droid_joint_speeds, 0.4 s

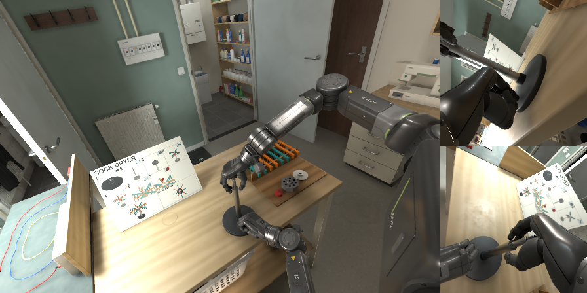R joints 102 35 -110 104 69 -47 48, 499 -70 197, 1 0 -100, 84 54 0, 24, tips 14 26 124, 24 66 125, 6 66 125, -10 41 60, -22 41 55. L joints 14 6 -58 94 -51 -59 45, 459 -30 20, 63 22 -74, -75 41 -52, 0, tips 21 -44 80, 17 -51 125, 6 -43 75, -10 -40 66, -22 -38 60. Torso joints 386. Base. Camera 168 351 758, 55 -62 -56, -81 -57 -15

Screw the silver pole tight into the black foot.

[0.00, 0.00, 0.00, -0.01, 0.03, 0.01, -0.04, 0.74, 0.002, -0.001, 0.000, 0.000, 0.000, 0.000, -0.001, 0.003, 0.002, 0.000, 0.000, 0.007, -0.001, 0.000, 0.008, 0.00, 0.00, 0.00, 0.00, 0.00, 0.00, 0.00, 1.00, 0.000, 0.000, 0.000, 0.000, 0.000, 0.000, 0.000, 0.000, 0.000, 0.000, 0.000, 0.000, 0.000, 0.000, 0.000, -0.001, 0.000, 0.000, 0.000]
